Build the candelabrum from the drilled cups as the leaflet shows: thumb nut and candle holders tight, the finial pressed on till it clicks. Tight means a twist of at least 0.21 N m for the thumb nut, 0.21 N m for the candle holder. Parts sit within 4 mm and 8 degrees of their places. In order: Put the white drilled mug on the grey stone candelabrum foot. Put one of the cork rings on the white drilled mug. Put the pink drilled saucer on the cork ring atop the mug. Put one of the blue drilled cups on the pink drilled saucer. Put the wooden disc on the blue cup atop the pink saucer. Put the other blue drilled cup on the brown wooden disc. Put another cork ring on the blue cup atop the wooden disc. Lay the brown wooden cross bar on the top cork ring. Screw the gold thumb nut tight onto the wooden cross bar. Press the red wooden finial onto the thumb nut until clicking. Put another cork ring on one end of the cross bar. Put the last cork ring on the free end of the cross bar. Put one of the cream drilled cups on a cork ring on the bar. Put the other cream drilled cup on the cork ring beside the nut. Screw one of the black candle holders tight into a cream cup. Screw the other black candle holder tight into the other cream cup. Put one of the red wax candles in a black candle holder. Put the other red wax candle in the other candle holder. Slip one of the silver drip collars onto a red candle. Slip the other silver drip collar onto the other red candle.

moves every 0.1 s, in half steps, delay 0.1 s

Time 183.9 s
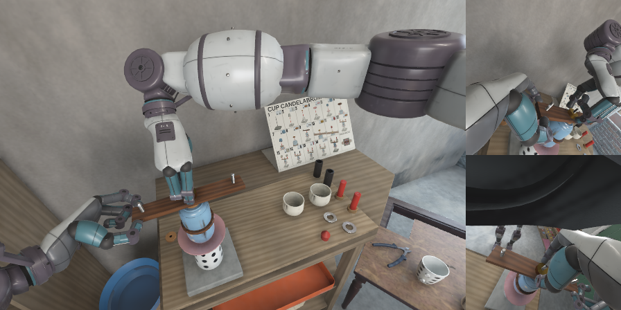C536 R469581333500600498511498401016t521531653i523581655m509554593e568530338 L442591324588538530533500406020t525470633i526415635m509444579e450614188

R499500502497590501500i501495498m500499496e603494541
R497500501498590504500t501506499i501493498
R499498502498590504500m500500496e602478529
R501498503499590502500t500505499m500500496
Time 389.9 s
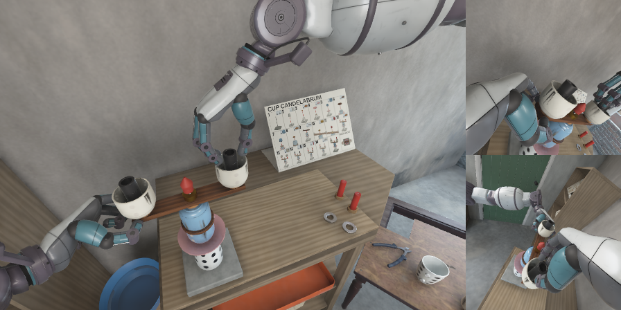C536 R493563342503600498404502471034t522530653i533585655m509585654e627510349 L442591324588537530533500405020t524470634i525416636m509445578e452616190

R499498497498492499500
hold
R500502500
hold
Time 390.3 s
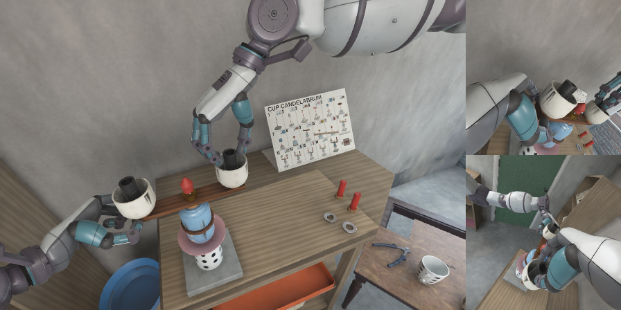C536 R493563342503600497406502467034t522530653i533585655m509585654e626511349 L442591324588537530533500405020t524470634i525416636m509445578e452616190

hold
hold
R502500501
hold
hold
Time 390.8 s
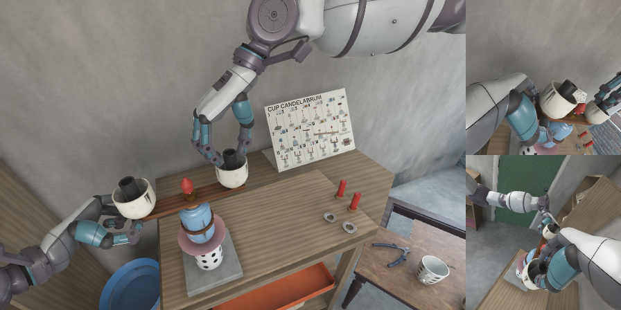C536 R493563342503600497405502467034t522530653i533585655m509585654e626511349 L442591324588537530533500405020t524470634i525416636m509445578e452616190

hold
Rt500503500i500498500m500499500
R502500501500502500500t500505500i500495500m500496500
Rt500505500
R502500501500502500500t500505500i500495500m500496500
Rt500504500i500495500m500496500
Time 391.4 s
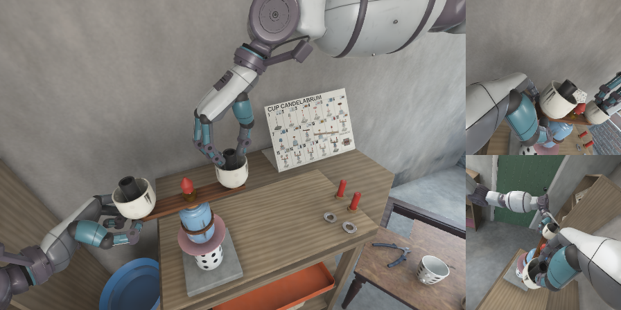C536 R493563342503600497405502468026t522535653i533581655m509581654e627511349 L442591324588537530533500405020t524470634i525416636m509445578e452616190

Rt500499500i500499500m500496500
R500500500500502500500m500496501
Rm500495500
Rt501513497i499493498m500496498
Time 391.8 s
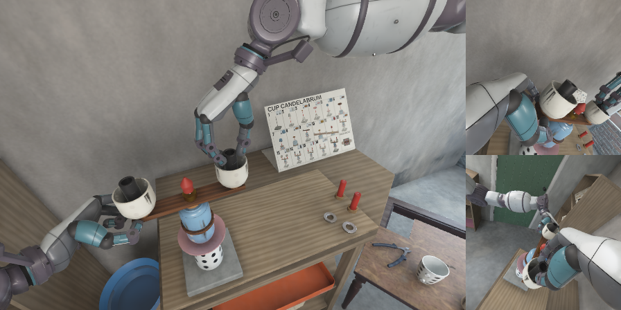C536 R493563342503600497405502469024t522534654i534580655m509578655e627511349 L442591324588537530533500405020t524470634i525416636m509445578e452616190

R501500498500504500500t502523494i499488497m500492496
R501500498500522500500t502528491i498485496m499489494e512478495
R500500500501542498500t502523493i498488497m499491496
R500500500503554499500t503526492i498487496m499489495
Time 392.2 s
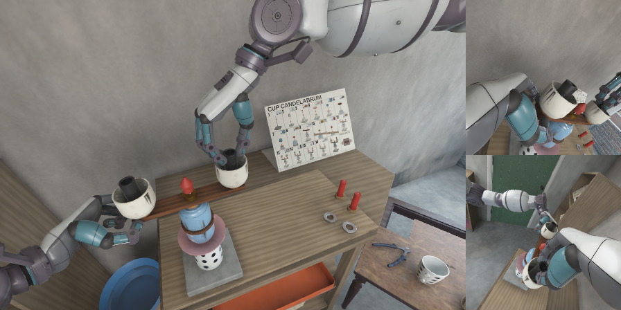C536 R493563342503600497402502479019t520537653i534578655m509576654e629507348 L442591324588537530533500405020t524470634i525416636m509445578e453616190

R500500500503560499500t505525492
R500500500503562499500t507529490i498487495m500487494e506442485
R500500500503562499500t509531489i497485495m500486494
R500500500503562499500
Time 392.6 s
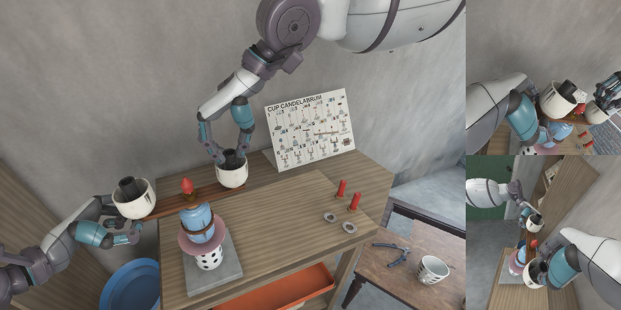C536 R493564342503600496402504521018t517538653i535576654m509577654e630497346 L442591324588537530533500405020t524470634i525416636m509445578e453616190

R500500500504562497500e478452486
R499500502504562497500t511531489m499485493
R499500502504562497500
R501500503504562497500t514531489e454460485
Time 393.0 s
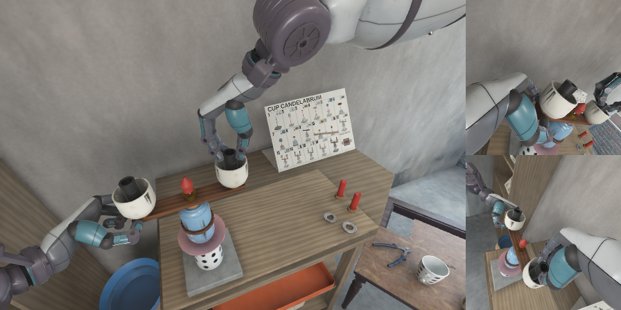C536 R493564342503600496420504559017t514538652i535575654m509577654e625489343 L442591323588537530533500405020t524470634i525415636m509445578e452616190

R501500503504560497500
R501500503504540497500t517531488i496487495
R501500503501518498500
Rt519531489
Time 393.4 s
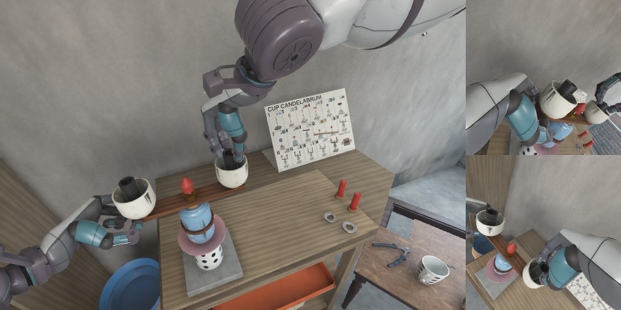C536 R493564342502600497443503582016t513539652i535575654m509577654e619485341 L442591323588537530533500405020t524470634i525416636m509445578e453616190

hold
Rt515524493i497489496m499488495
Rt505508499i499496499m500496499
R501500503499504497500t499500500i500499500m500501500
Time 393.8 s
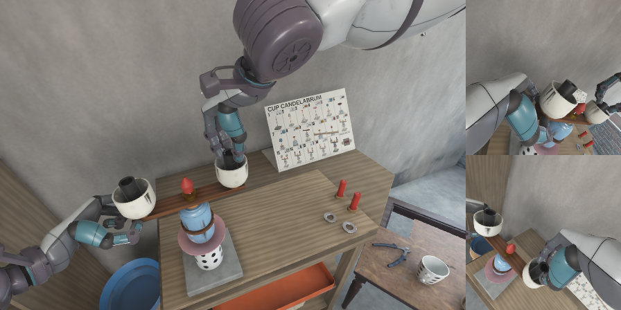C536 R493564342502600497443504582017t513538652i536575654m509577654e619485341 L442591323588537530533500405020t524470634i525416636m509445578e453616190

Rt500500499i500501500
Rt500500499m500502500
Ri499501499m500502500
R500498500t500498500i499502500m500504500
R500490500t503494500i499507499m500507500
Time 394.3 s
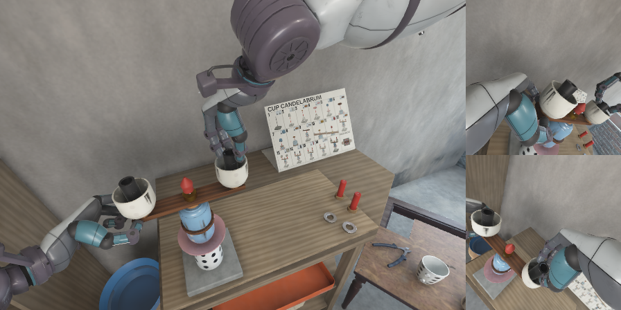C536 R493564342503600497444504583021t513536652i536577654m509578654e618484341 L442591324588537530533500405020t524470634i525416636m509445578e453616190

R500480500500498500500t507491501i499511500m500508500
R500462500t507493501i499508500
R500450500t505497501i499504501e507478490 Lt499491496i502512495
R498452499e506476489
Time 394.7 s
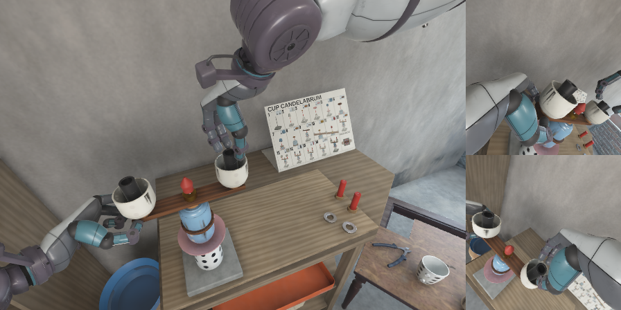C536 R493558342503600497444504583039t519528653i534588654m509587654e620482340 L442591324588537530533500405020t524470634i525416636m509445578e453616190

R499468497t502501500e504484493
R501486498t501501500e502492496
hold
hold
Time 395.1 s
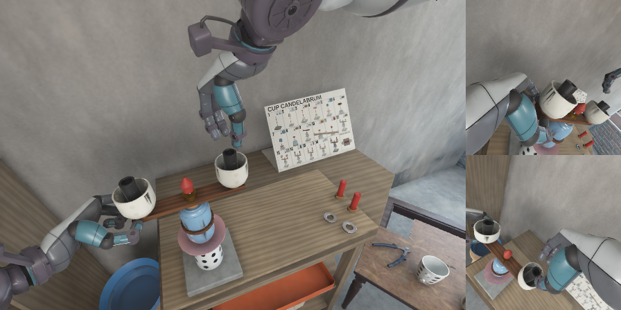C536 R493552342503600497444504583038t521528653i534588655m509587654e620479339 L442591324588537530533500406019t524470633i525416635m509445578e453616190

hold
R512508507t500501500i500498500m500499500
R529516513i500499500m500501500
R555528525500498500500t501508499i499496499m500497499
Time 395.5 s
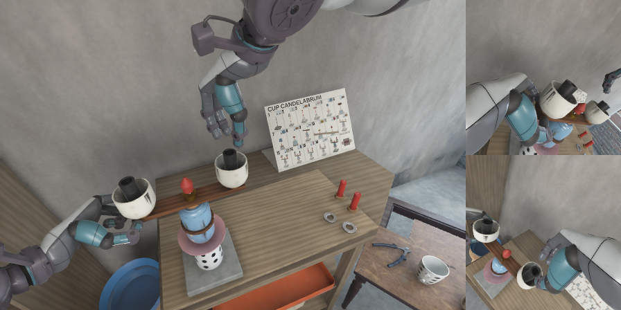C536 R495553343503600497444504583037t521529653i534587655m509587654e621480339 L442591324588537530533500405019t524470633i525415635m509445578e453616190

R577536534502494501500t500501500i500498500m500499500e581530509
R589544541501494503500t500502500i500498500e598536507
R594546541499494502500t501511498i500493499m500495499e602544504
R594550541500494500500t500499500i500499500m500500501e601550502
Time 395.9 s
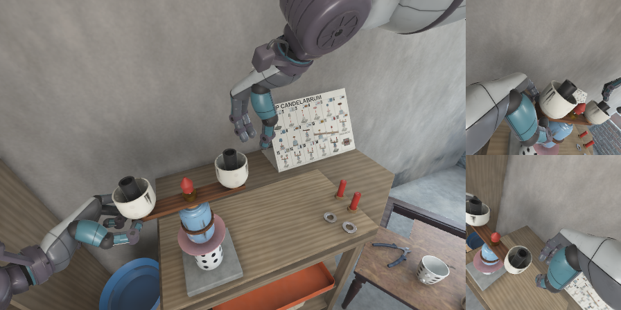C536 R510561350502600498441503581032t521532653i534584655m509586654e636485341 L442591324588538530533500406019t524470633i525415635m509445578e453616190

R592548540500494500500t500502500i500499500m500499500e602548495
R592546540t499494501i500504501m500501501e599544489
R592546540500496500500e599546485
R592546540500494500500e599552480
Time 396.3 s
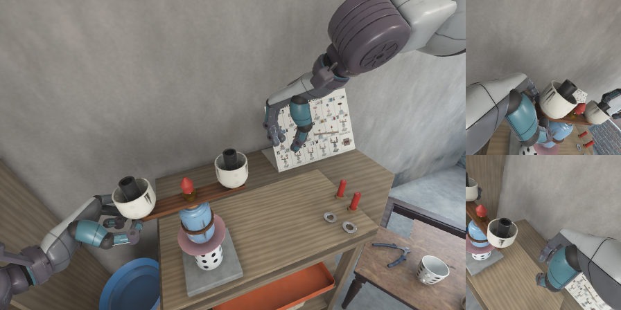C536 R529571358502600498438503579029t521534653i533583655m509584654e657495340 L442591324588537530533500406019t524470633i525415635m509445578e452616190

R591546542500494500500e595552476
R593548543500494500500e593552470
R591552542500494500500e588552467
R589556541500496500500e581554466
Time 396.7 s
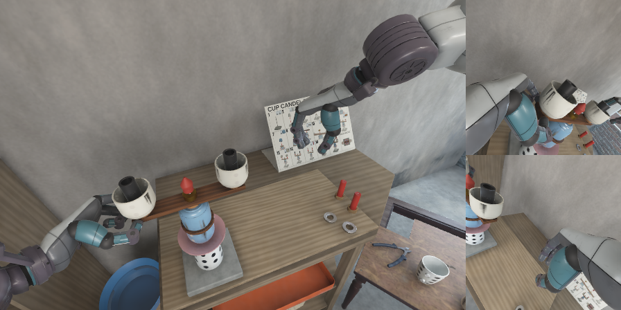C536 R551582367502600498434502575031t521532653i533584655m509584654e680509333 L442591324588537530533500406019t524470633i525415635m509445578e453616190

R585558541500496500500e575554465
R580566541500494500500e568564466
R575566542502494501500
R571576540502494501500
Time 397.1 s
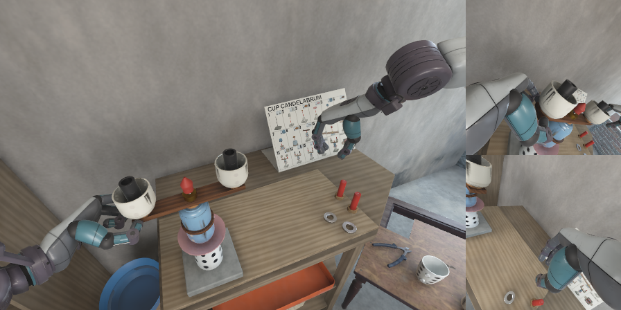C536 R568595375501600499431502573031t521532653i533584655m509584654e694520326 L442591324588538530533500406019t524470633i525415635m509445578e452616190

R567580540
R563584538499496502500
R559584538499494502500
R557586537502494501500
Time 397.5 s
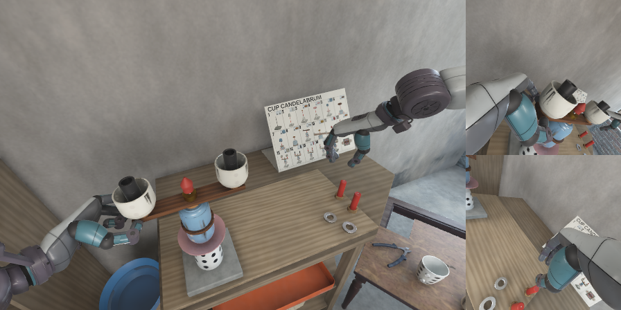C536 R581612383501600498429501570031t521532653i533584655m509584654e701527321 L442591324588537530533500406019t524470633i525415635m509445578e452616190

R555580534502496501500
R543562525500496500500
R527540517
R511520508
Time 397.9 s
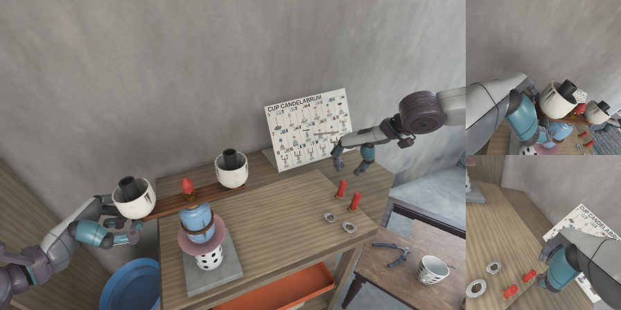C536 R590625388500600499427501568031t521532653i533584655m509584654e703531320 L442591324588538530533500406019t524470633i525415635m509445578e452616190

R504508502
hold
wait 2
R495512497
R488526493
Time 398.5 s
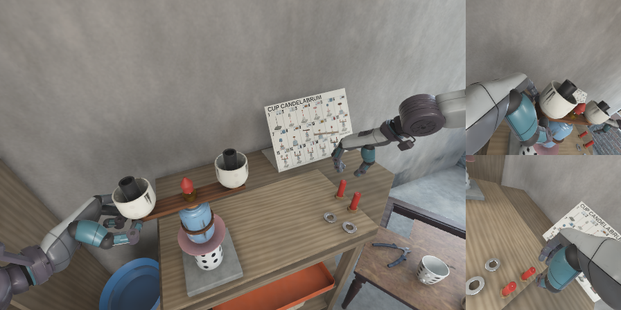C536 R590626389500600499427501568031t521532653i533584655m509584654e702531320 L442591324588537530533500405019t524470633i525415635m509445578e452616190

R486544492
R490554493
R496556495
R498552499e488518510
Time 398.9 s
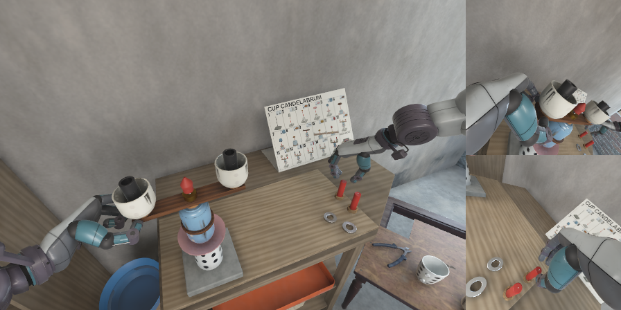C536 R588633388501600499427501568031t521532653i533584655m509584654e699532323 L442591324588537530533500405019t524470633i525415635m509445578e452616190

R500538500502500501500
R500524500
R500508500
hold
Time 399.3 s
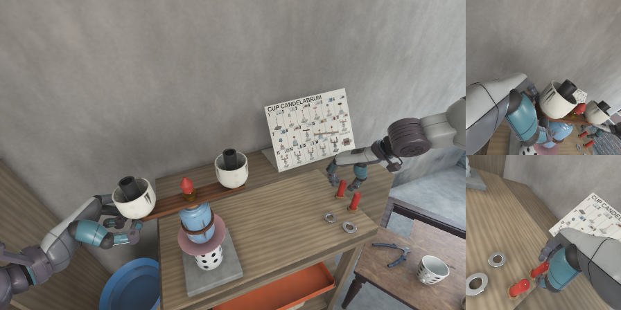C536 R588641388500600499427501568031t521532653i533584655m509584654e697535324 L442591324588537530533500405019t524470633i525415635m509445578e452616190

hold
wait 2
Rt500501500i500498500m500498500
Rt500505500i500494500m500495500
hold
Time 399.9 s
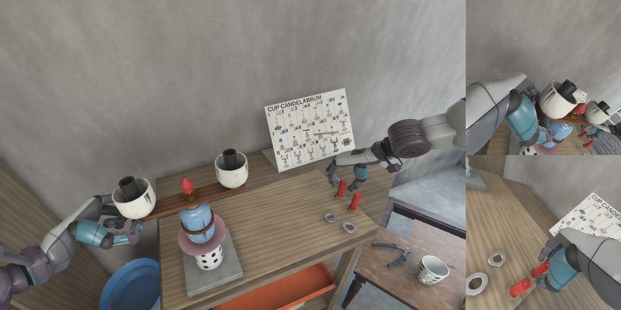C536 R588642387500600500427500568030t521533653i533583655m509583654e697535324 L442591324588537530533500405019t524470633i525415635m509445578e452616190

Ri500494500m500495500
Rt500503500i500494500m500495500
Ri500494500m500495500
Rt500503501i500494500m500495500
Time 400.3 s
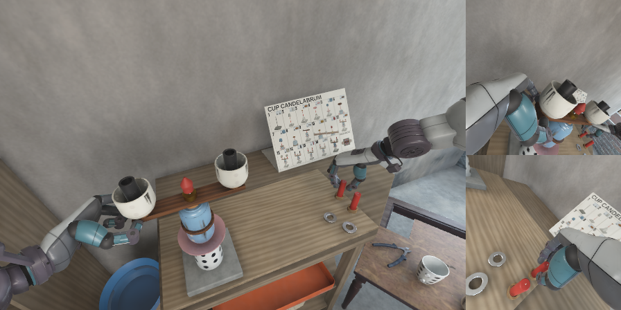C536 R588642387500600500427500568017t521538653i533574655m509576654e697535324 L442591324588537530533500405019t524470633i525415635m509445578e452616190

Rt500503500i500494499m500495500
Rt500499500i500498499m500495500
Rm500495500
Rt500502500i500499500m500499500
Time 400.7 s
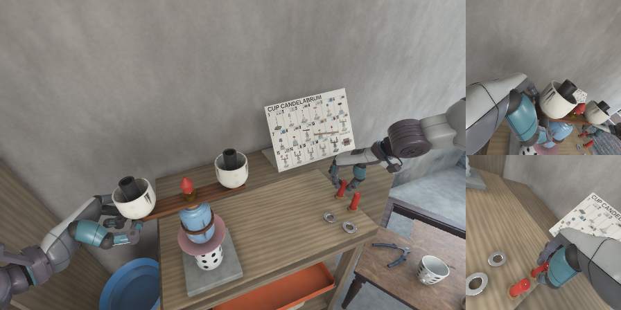C536 R588642387500600500427500568013t521537653i534571654m509570655e697535324 L442591324588537530533500406019t524470633i525415635m509445578e452616190

Rt501508499i500497500m500500499
Rt501512497i499495499m500498498
hold
R500488500t500509498i499494498m499495498
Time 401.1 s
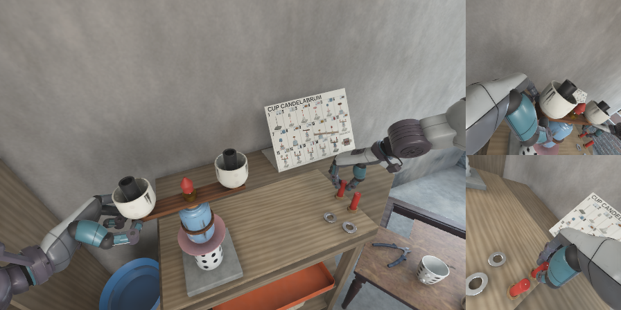C536 R588642387500600500427500568011t522540653i534571655m509571654e697535324 L442591324588537530533500406019t524470633i525415635m509445578e452616190

R497476501
R497468501
R501472498t501510497
R501482498
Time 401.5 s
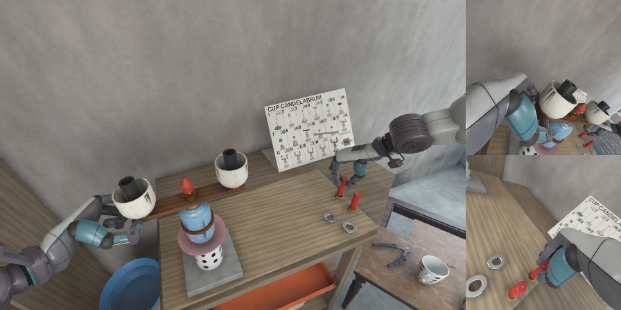C536 R588636387500600500427500568010t521540653i534570655m508571654e699534323 L442591324588537530533500405019t524470633i525415635m509445578e452616190

R500492500i498494498
Rm500495498
hold
R497498501t501510497
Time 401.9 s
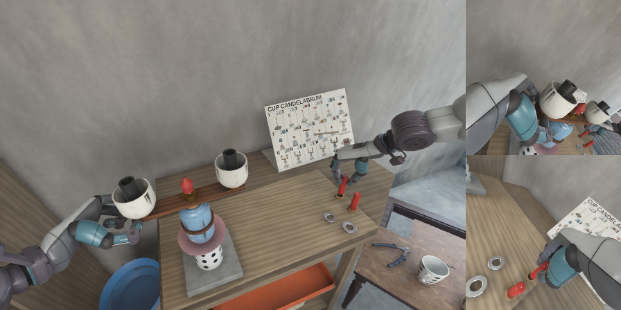C536 R588636387500600500427500568010t521540653i534570655m509571654e699534323 L442591324588537530533500405019t524470633i525415635m509445578e452616190

R487488502t501511497
R471474503500502500500i499493498
R447452506500504500500 L499500502
R430436508500506500500
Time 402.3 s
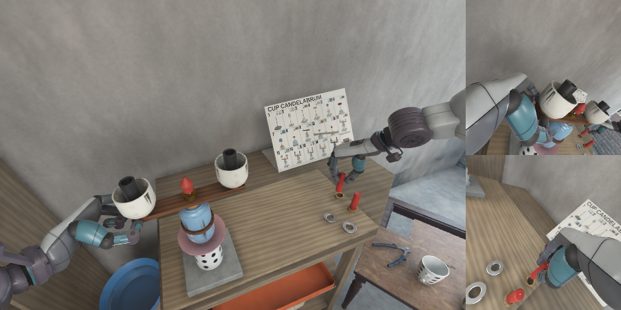C536 R582630388500600500428500569009t521540653i534570655m509571654e697533325 L442591324588537530533500405019t524470633i525415635m509445578e452616190

R417426510500506500500t501512497m500494498 L499500502500502500500
R415424511500506500500e444472538
R412422512500506500500i498493497e438466540 L499500502
R413422510500506500500 L499500502
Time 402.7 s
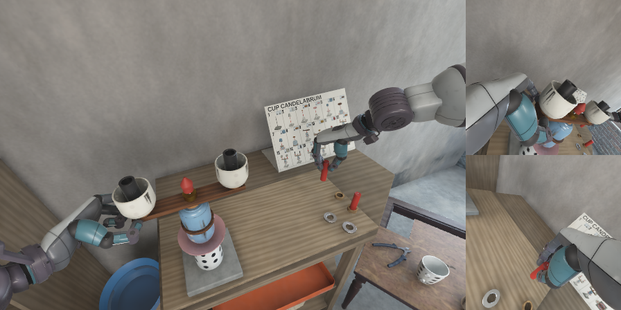C536 R567617390500600499430500572009t521540653i534570655m509570655e689530330 L442591324588537530532500405019t524470633i525415635m509445578e452616191

R414424509500506500500 L499502502t501491497
R413420510 L499500502500502500500
R412422508501504498500e428466532
R411424500501506498500e426460529 L498500504
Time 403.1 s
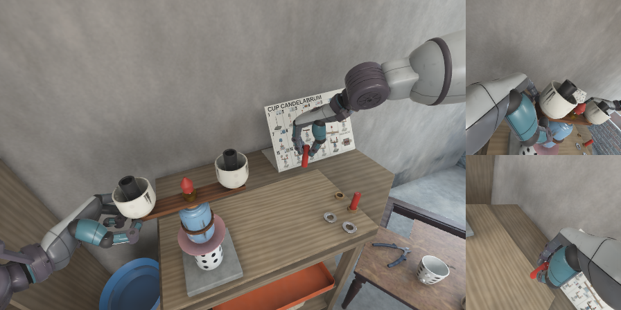C536 R548599393500600499433501574009t521540653i533570655m509570655e673522339 L442591324588537529531500405020t524470633i525416635m509445578e452616191

R409428488502506501500e425460526
R409430479502506501500e427464522
R410440465500506500500e423468520
R409438458500506500500e421462517 L499500502500502500500
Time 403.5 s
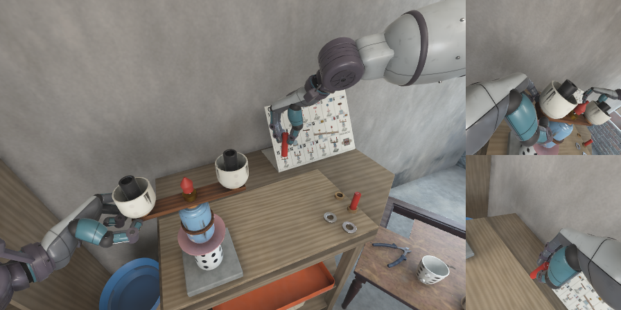C536 R529585389500600499437501577009t521540653i533570655m509570655e658514344 L442591324588537529531500405020t524470633i525416635m509445578e452615192

R410446448500506500500e423462513
R412456440500506500500e421468512
R414452436502506501500e421468508
R415454434500506500500e416466505
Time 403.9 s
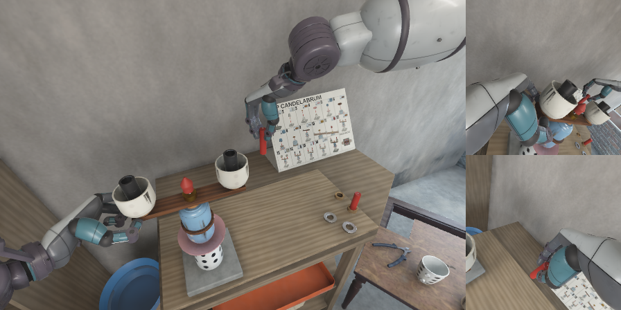C536 R511575377500600499440501580009t521540653i533570655m509570655e642507347 L442591324589537528530500405020t524470633i525416635m509445578e452615192

R415454434500506500500e413464501
R414458436500506500500e412466499
R414454436500506500500e411462493
R414452436500506500500
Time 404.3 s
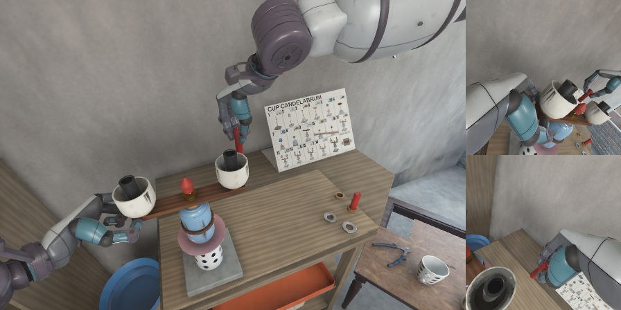C536 R494565364500600499444501583009t521540653i533570655m509570655e624500347 L442591324589537528530500405020t524470633i525416635m509445578e452615192

R415456434501506498500
R415454434e406468481
R412454435500504500500e407462475
R412454435500506500500e409464472
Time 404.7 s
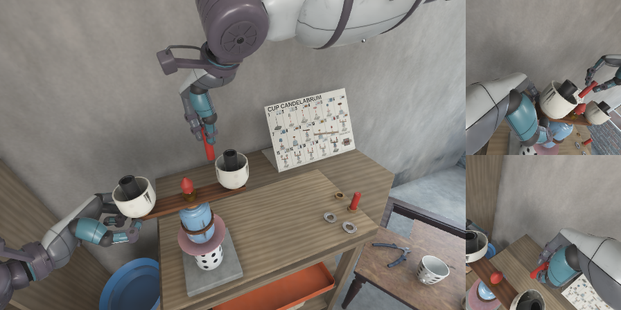C536 R476556351500600499447501585009t521540653i533570655m509570655e605493343 L442591324589537528530500405020t524470633i525416635m509445578e452615192

R415456434500506500500e404468467
R415454434502506501500e406472464
R414452436502506501500e406474459
R414456436500506500500e406476455
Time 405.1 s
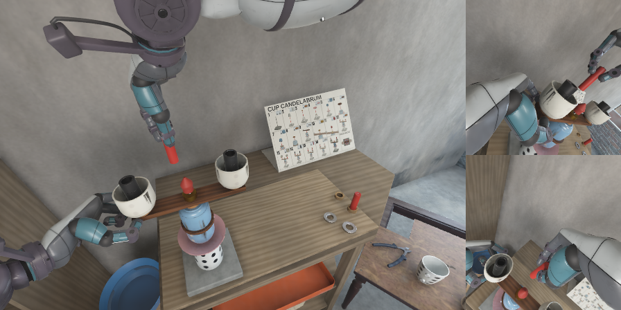C536 R461548340500600499450501587009t521540653i533570655m509570655e590488338 L442591324589537528530500405020t524470633i525416635m509445578e452615192

R414458436500506500500e409476449
R423466441502506501500e417482451
R449494459e444494468
R477520483
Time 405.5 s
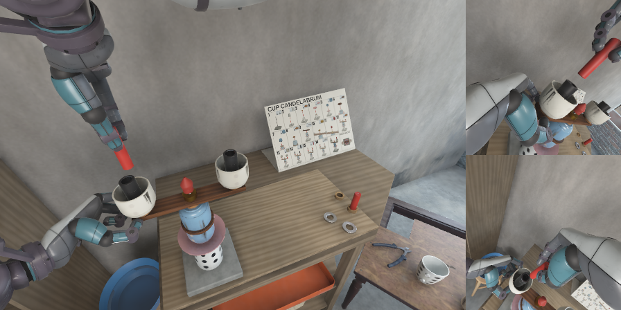C536 R444540327501600499454501589009t521540653i533570655m509570655e571483328 L442591324589537528530500405020t524470633i525416635m509445578e452615192

R496522500
hold
R502502501
hold
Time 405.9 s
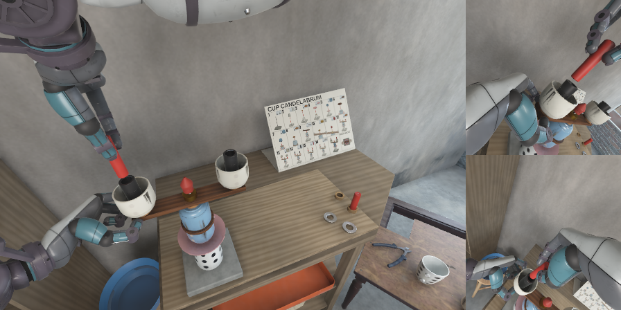C536 R443543327500600500454501589009t521540653i533570655m509570655e568485327 L442591324589537528530500405020t524470633i525416635m509445578e452615192

hold
hold
R500504500
R501506498
R502510496
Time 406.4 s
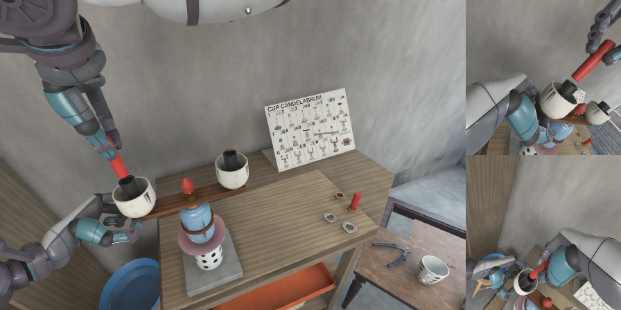C536 R443544326500600500454500589009t521540653i533570655m509570655e568485327 L442591324589537528530500405020t524470633i525416635m509445578e452615192

R504512497
R504514497
R500512500
R500510500
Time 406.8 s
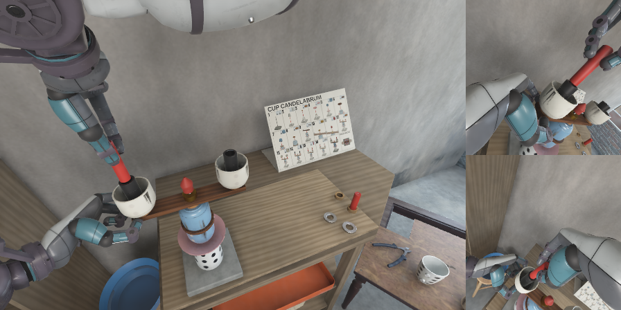C536 R443546326500600500454500589009t521540653i533570655m509570655e568486328 L442591324589537528530500405020t524470633i525416635m509445578e452615192

R500508500
hold
hold
hold
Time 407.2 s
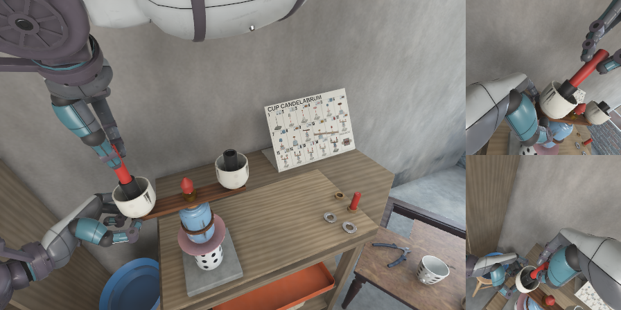C536 R443547326500600500454500589009t521540653i533570655m509570655e568487328 L442591324589537528530500405020t524470633i525416635m509445578e452615192

R500510500
R499520502
R499526502
R500520500t500512497e499504502
R500512500e500498500
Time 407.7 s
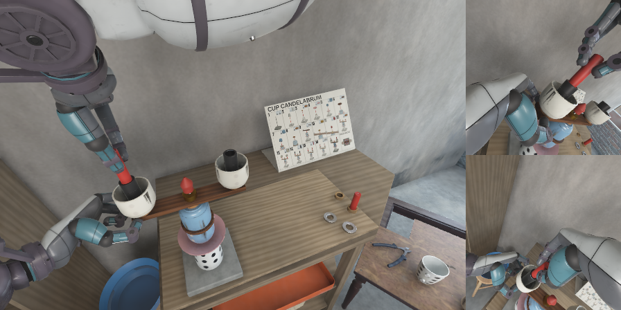C536 R443551326500600500454501589009t521540653i533570655m509570655e568488329 L442591324589537528530500405020t524470633i525416635m509445578e452615192

hold
hold
L499500502
Rt500509498i499495498m500496498
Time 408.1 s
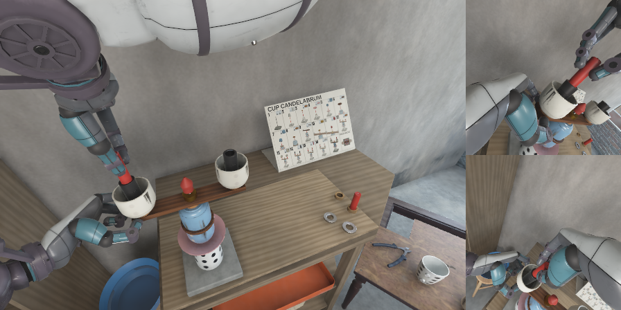C536 R443552326500600500454500589009t521540653i533570654m509570654e568488329 L442591324589537528530500405020t524470633i525416635m509445578e452615192

Rt500503499i500498499m500499499
R500504500500502500500t500499500i500501500m500501500
hold
R500504500500500500500t500499500i500501500m500501500
Rt500499500i500501500m500501500
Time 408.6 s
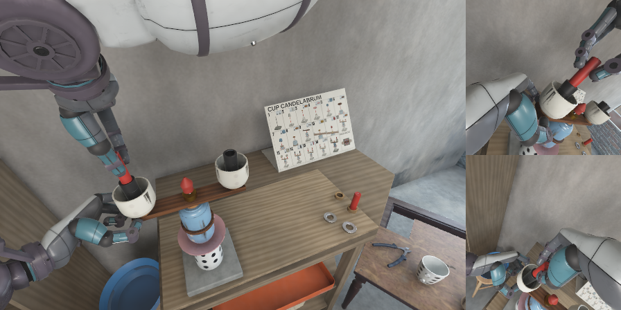C536 R443552326500600500455500589012t521539653i534571654m509571654e568488329 L442591324589537528530500405020t524470633i525416635m509445578e452615192

R500500500t500497500i500503500m500504500
R499484502t500493500i500510500m500510500
R499464502t501491500i500514500m500514500
R498432499t501495500i500510500m500509500
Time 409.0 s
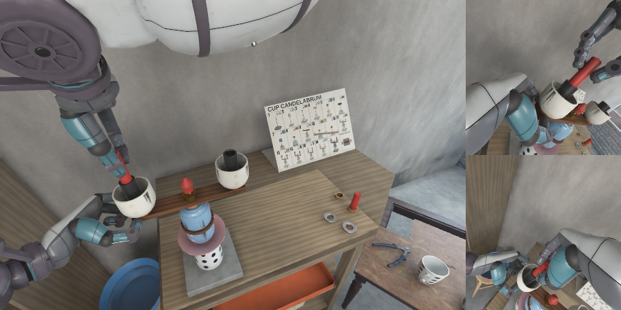C536 R443550326500600500454500589023t521534653i534577654m509578654e568487328 L442591325589537528530500405020t524470633i525416635m509445578e452615192

R503410499t501499500e510460485
R520408506e525456491
R541426513e544462503
R571480524t500501500e566486526
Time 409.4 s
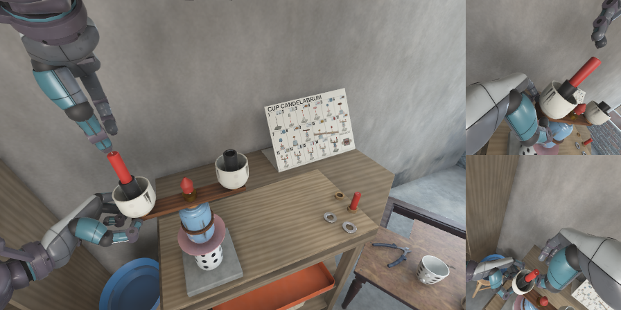C536 R445533326500600500454500589033t522531653i534585654m509585654e573479327 L442591324589537528530500405020t524470633i525416635m509445578e452615192

R590522532e587504542
R601550536e595518548
R602552534e596522545
R601548531e599522539
